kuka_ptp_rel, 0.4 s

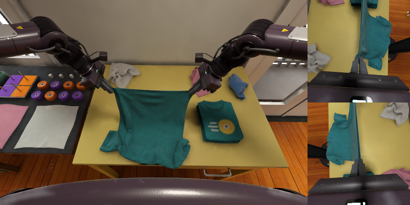R joints 111 49 -124 100 -49 25 56, 508 -162 1033, 1 43 -90, 100 -2 1, 2. L joints 111 49 -125 97 -51 28 51, 515 183 1033, -1 -42 -91, -100 2 0, 3. Torso joints 818. Base. Head 0 56. Camera 127 1 1517, 55 0 -83, 0 -100 0

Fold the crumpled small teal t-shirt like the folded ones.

R: PTP_REL {A1 1.00, A2 4.79, A3 0.17, A4 6.79, A5 -1.15, A6 -3.01, A7 0.74}
R: GRIP(2.1)
L: PTP_REL {A1 0.84, A2 4.30, A3 0.61, A4 7.07, A5 -0.90, A6 -3.38, A7 1.60}
L: GRIP(4.6)
SET_base({forward 30.6, left 2.7, turn_left 0.06})
